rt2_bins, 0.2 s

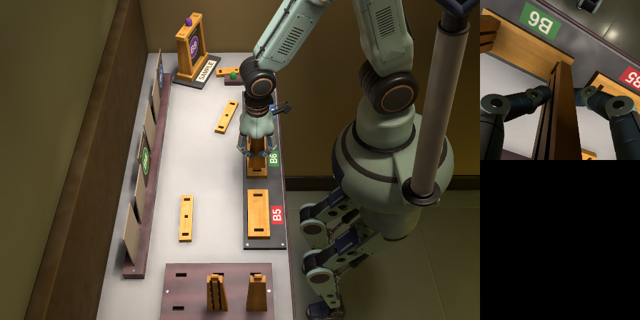R 297 61 117, -1 0 -100, 1 100 0, 17, tips 0 -20 147, 13 8 145, -12 8 146. Base. Camera 336 952 1095, 0 -66 -75, -100 0 -1

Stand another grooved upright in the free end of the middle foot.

0 126 126 124 128 128 128 252 128 128 128 128 128 128 128 128 128 128 128 128
